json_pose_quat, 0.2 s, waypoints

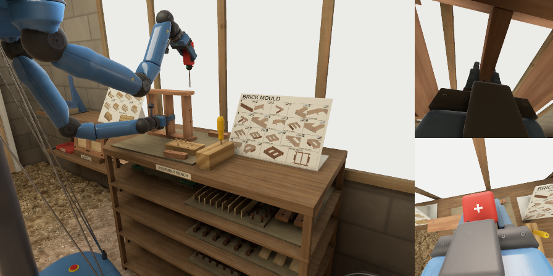R 740 -33 450, 71 18 -68, 22 -98 -3, 46. L 713 132 125, 97 25 0, -25 97 0, 22. Base. Camera -122 -1107 455, 63 71 -30, 74 -67 -3
{"right": {"position": [0.740, -0.033, 0.450], "rotation": [0.057, -0.913, -0.095, -0.393], "gripper": 0.046}, "left": {"position": [0.713, 0.132, 0.125], "rotation": [0.702, -0.088, 0.701, 0.089], "gripper": 0.022}, "base": [0.000, 0.000, 0.000]}

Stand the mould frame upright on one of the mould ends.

{"right": {"position": [0.722, -0.084, 0.439], "rotation": [0.059, -0.911, -0.080, -0.401], "gripper": 0.037}, "left": {"position": [0.715, 0.132, 0.131], "rotation": [0.702, -0.091, 0.701, 0.088], "gripper": 0.000}}
